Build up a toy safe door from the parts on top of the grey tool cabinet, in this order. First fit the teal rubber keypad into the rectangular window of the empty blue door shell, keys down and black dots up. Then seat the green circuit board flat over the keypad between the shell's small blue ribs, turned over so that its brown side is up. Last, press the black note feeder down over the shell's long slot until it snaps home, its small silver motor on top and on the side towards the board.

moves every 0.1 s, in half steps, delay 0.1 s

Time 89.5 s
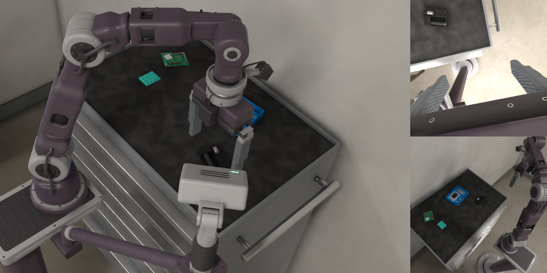C549 R529700415500600500568500427110e468646426

hold
R492508519
R481518546
R469530576
R464536592500500500460
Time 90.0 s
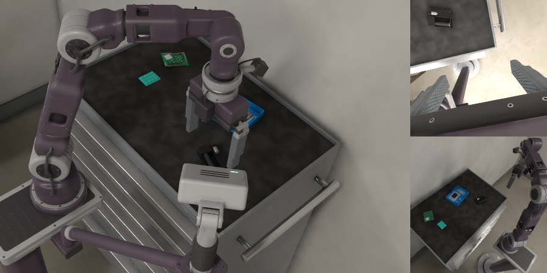C549 R526703420500600500568500427110e466645427

R459540601500500500460
R458540602502500501460
R457540604
R460540604503500500460
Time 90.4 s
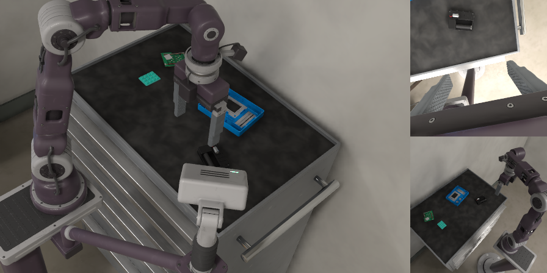C549 R518711440500600499568499426087e457643430

R460540604503502500476
R458540605
R457540604
R458542602
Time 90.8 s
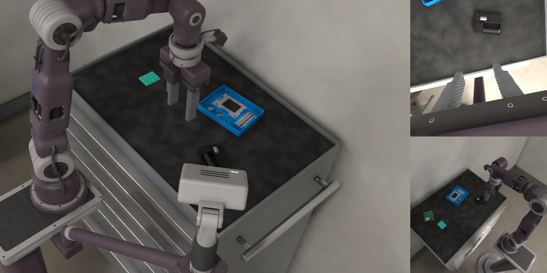C549 R510719460500600499567499426052e455643432

R458542605
R461540605
R460540607
R458542605
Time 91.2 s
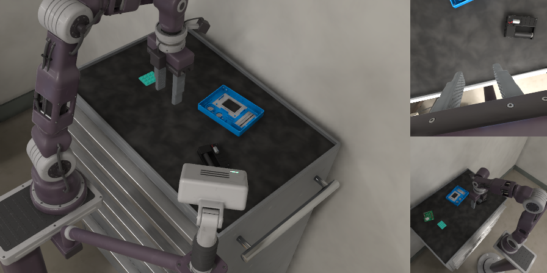C549 R502727480500600499567499426052e458644438

R458542605
R460542604
R460540607502502501500
R460542607
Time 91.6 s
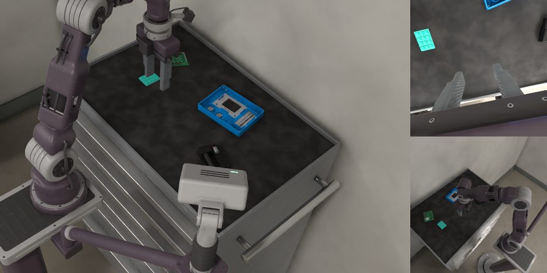C549 R493735501500600499567499426052e463648449

R461542605
R460542604
R464544592
R474548574
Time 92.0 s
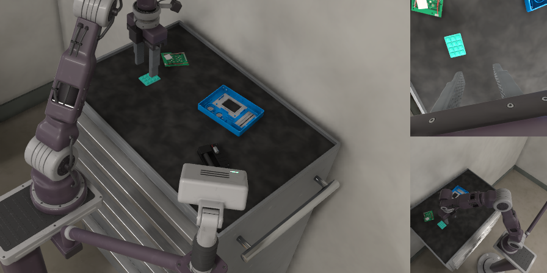C549 R485744521500600499566499425052e466655464

R484550549
R494546523
R499534507
R502518501
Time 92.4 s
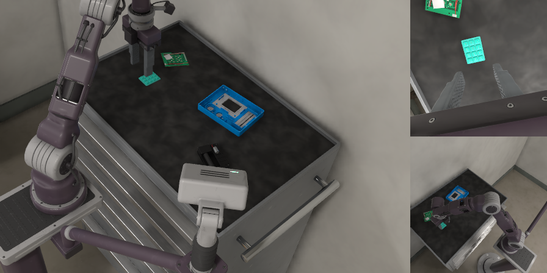C549 R482753529500600499566499425052e466661474

hold
R503500500
hold
R502506501
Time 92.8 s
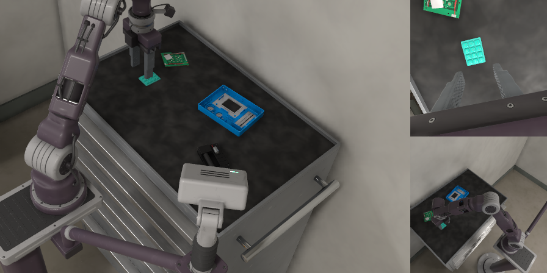C549 R482754529500600500566500425052e467662474

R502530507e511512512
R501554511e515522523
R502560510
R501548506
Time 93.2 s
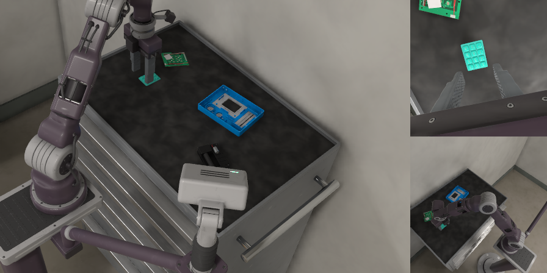C549 R482760530500600499566500425052e469664477

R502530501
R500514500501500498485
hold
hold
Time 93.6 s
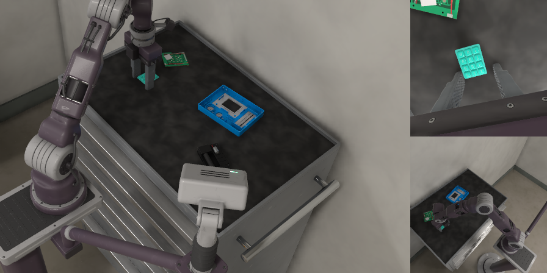C549 R483766531500600500566500425050e469667479

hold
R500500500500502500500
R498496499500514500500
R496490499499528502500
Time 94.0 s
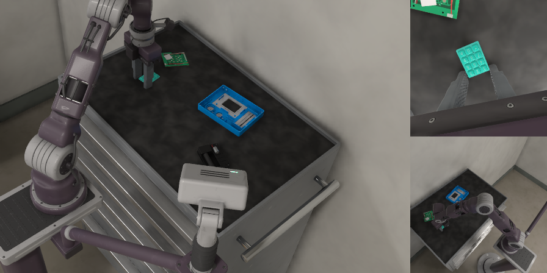C549 R483766531500600500565500424040e469667479

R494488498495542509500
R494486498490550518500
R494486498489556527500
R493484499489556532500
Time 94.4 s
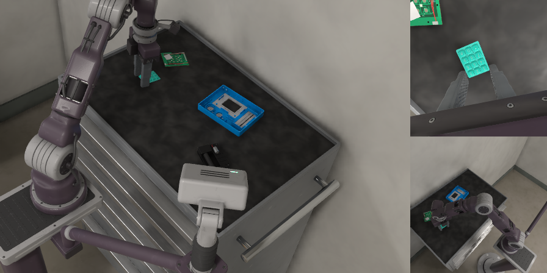C549 R481764531492600497540500409040e469667480

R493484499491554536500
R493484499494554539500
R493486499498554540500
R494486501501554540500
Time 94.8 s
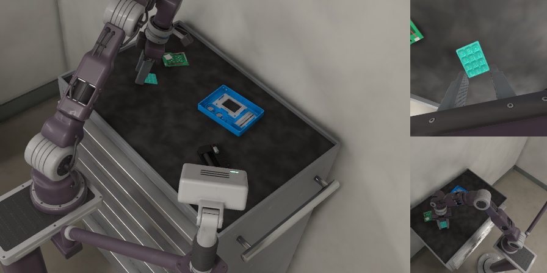C549 R480761530467594499504501400040e477671480

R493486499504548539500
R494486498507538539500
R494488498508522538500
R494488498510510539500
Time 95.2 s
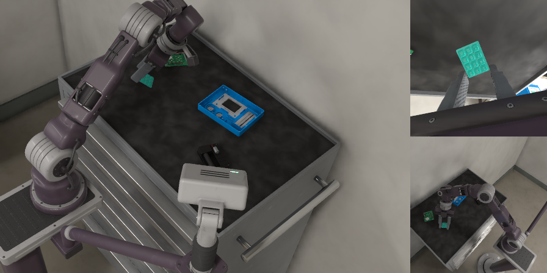C549 R479758530445582516473500404040e487672474

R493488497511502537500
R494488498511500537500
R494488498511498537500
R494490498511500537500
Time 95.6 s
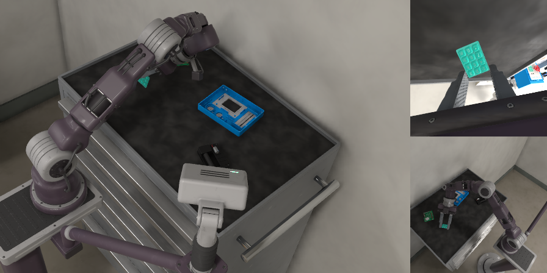C549 R477756530427565522471500404040e497679470

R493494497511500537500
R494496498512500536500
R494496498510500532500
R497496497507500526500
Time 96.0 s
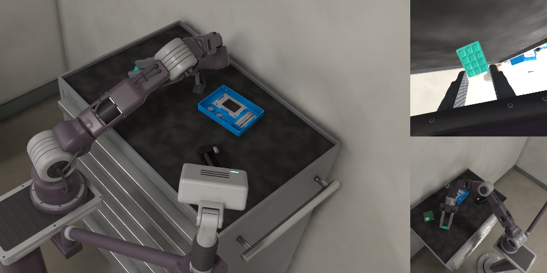C549 R476754529414543526471500404040e506689469

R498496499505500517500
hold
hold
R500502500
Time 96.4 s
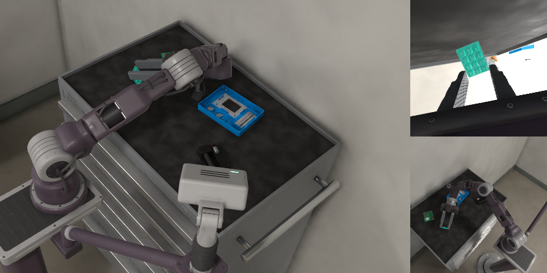C549 R476754529410534527471500404040e510696468

R500506500
R500512500
R504512498
R508510493
R512502494
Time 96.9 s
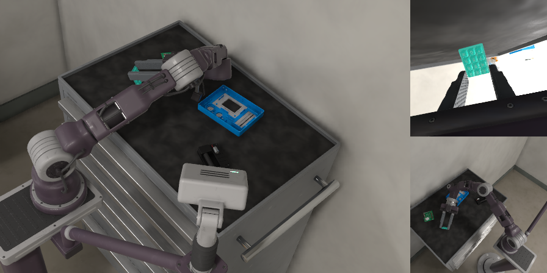C549 R476754530410533528471501404039e510697468

R518498494498500499500
R522498495
R521500494498500496500
R515502497495500483500
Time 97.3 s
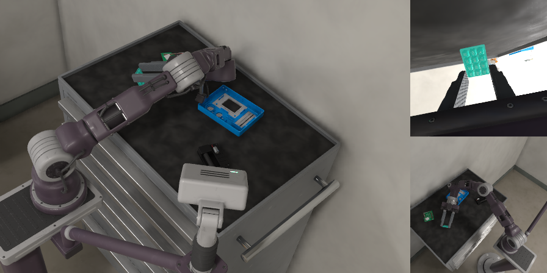C549 R479755528410534527471500404039e511698467

R508504499491500470500
R504504498489500463500
R504502498489500460500
R504502498487500459500e451432504
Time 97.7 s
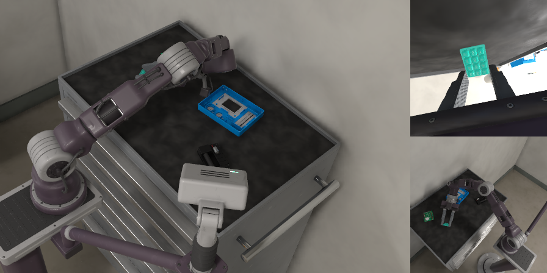C549 R481756528415547526471500404039e507690468

R504502498487500459500e448438507
R506504499487500459500e444442509
R507504498487500459500
R518504494487500461500
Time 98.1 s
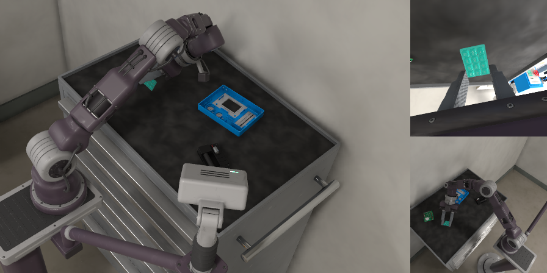C549 R482756527434573520471500404039e496677469

R532504490489500463500
R537508489489500463500
R533512491489498463500
R529516493488500464500
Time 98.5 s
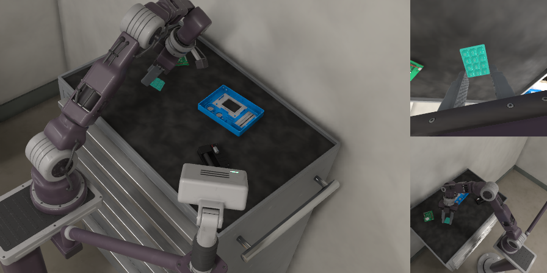C549 R487757525455588514471500404039e487670471

R525518492488500464500
R523518493489500463500
R521520494489500463500
R518522494489500463500
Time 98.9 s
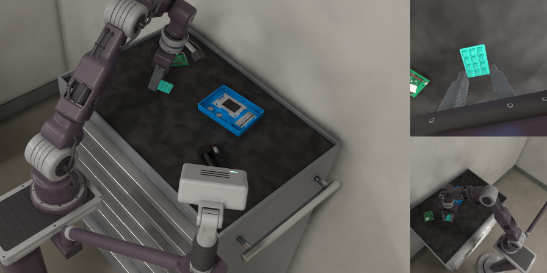C549 R493761524478597506471500404039e478666474

R514522496491500467500
R510518498495500478500
R507514498498500490513
R504508498
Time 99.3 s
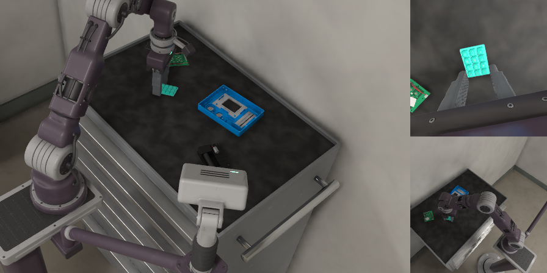C549 R496765523499600501471500404039e469665477

hold
hold
hold
hold
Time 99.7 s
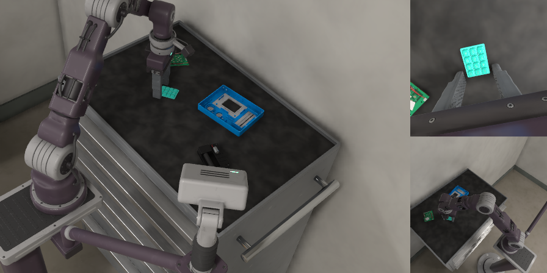C549 R496766523500600500471500404052e469665478

R497500500
R483500505
R470498509
R464498512
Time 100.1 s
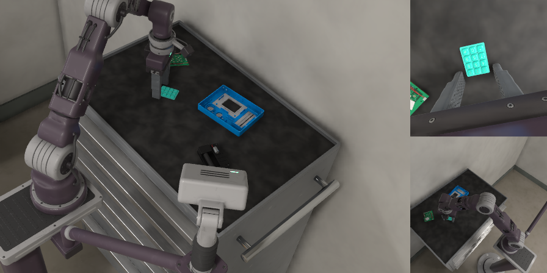C549 R495766523500600500471500404052e468665478

R470498509
R481500505
hold
hold
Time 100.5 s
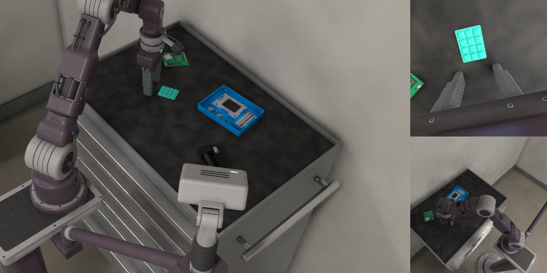C549 R490765525500600500471500404052e465664479

hold
R500460500500500500514
R500426500
R500434500
R500472500
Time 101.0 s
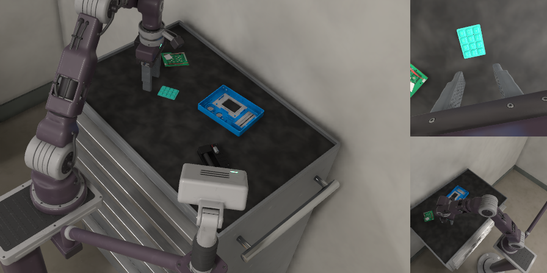C549 R489759525500600500471500404052e464662476

hold
hold
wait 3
R517502495500500500487
R533506491500502500500
